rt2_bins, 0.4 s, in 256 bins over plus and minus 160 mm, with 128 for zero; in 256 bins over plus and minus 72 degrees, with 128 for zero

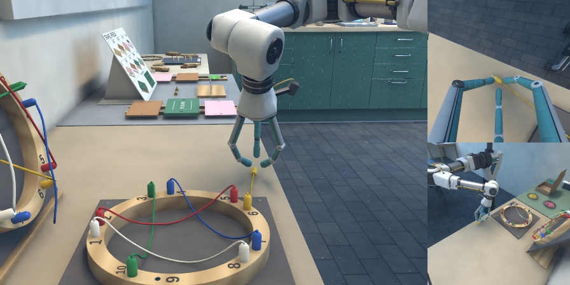R 389 -411 805, -7 -42 -91, 14 90 -42, 22, tips 0 -18 200, 15 9 199, -15 9 199. Base. Camera 506 465 1145, -2 -95 -32, -100 3 0

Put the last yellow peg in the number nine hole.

0 129 124 118 128 128 128 223 128 128 128 128 128 128 128 128 128 128 128 128
